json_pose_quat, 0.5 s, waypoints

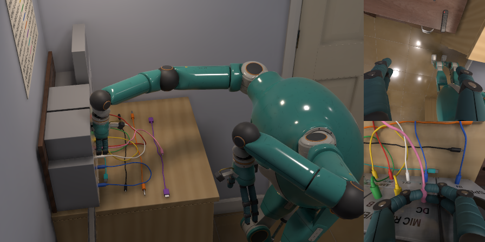R 679 -215 133, 7 -14 -99, 10 99 -13, 3, tips 0 -11 130, 12 8 132, -12 9 131. L 364 311 262, 0 0 -100, 0 -100 0, 126, tips 0 75 145, 12 -74 147, -12 -74 147. Base. Camera 847 1272 1305, -25 -77 -58, -95 31 -1
{"right": {"position": [0.679, -0.215, 0.133], "rotation": [0.037, 0.047, 0.996, -0.069], "gripper": 0.003, "thumb": [0.000, -0.011, 0.130], "index": [0.012, 0.008, 0.132], "middle": [-0.012, 0.009, 0.131]}, "left": {"position": [0.364, 0.311, 0.262], "rotation": [0.001, 1.000, 0.001, 0.001], "gripper": 0.126, "thumb": [0.000, 0.075, 0.145], "index": [0.012, -0.074, 0.147], "middle": [-0.012, -0.074, 0.147]}, "base": [0.000, 0.000, 0.000]}

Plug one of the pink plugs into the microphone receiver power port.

{"right": {"position": [0.690, -0.218, 0.133], "rotation": [0.040, 0.047, 0.995, -0.072], "gripper": 0.000, "thumb": [0.000, 0.012, 0.110], "index": [0.012, -0.012, 0.117], "middle": [-0.012, -0.012, 0.116]}, "left": {"position": [0.366, 0.311, 0.261]}}
